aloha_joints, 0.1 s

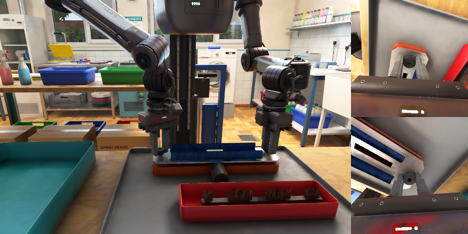R joints 63 58 -105 104 -56 -22 -65, 359 -257 68, 0 0 -100, 29 -96 0, 26. L joints 18 -2 -17 71 -67 -87 -17, 468 52 68, 0 0 -100, 98 -18 0, 26. Torso joints 885. Base. Camera 945 -440 366, -88 35 -31, 37 93 0
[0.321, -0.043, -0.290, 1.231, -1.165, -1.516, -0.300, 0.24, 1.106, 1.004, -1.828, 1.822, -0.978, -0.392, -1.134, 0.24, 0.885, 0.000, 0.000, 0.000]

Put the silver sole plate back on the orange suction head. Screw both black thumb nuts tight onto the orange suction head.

[0.355, -0.026, -0.320, 1.197, -1.243, -1.481, -0.680, 0.00, 1.046, 1.006, -1.755, 1.810, -0.999, -0.409, -0.675, 0.00, 0.886, 0.000, 0.000, 0.000]
